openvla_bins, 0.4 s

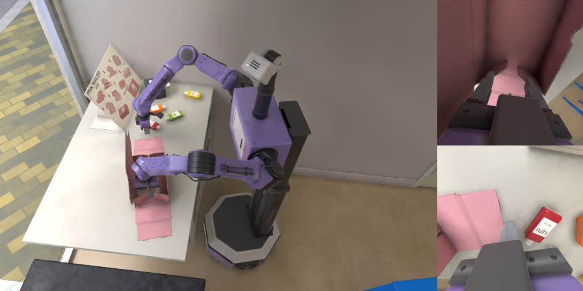R -392 -76 1749, -5 61 79, -20 -78 59, 0. L -320 217 1469, -6 62 79, 98 -11 15, 68. Base. Camera 1394, 5 -61 -79

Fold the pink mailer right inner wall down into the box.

127 137 139 128 125 126 0 128 128 128 128 128 128 182 128 128 128
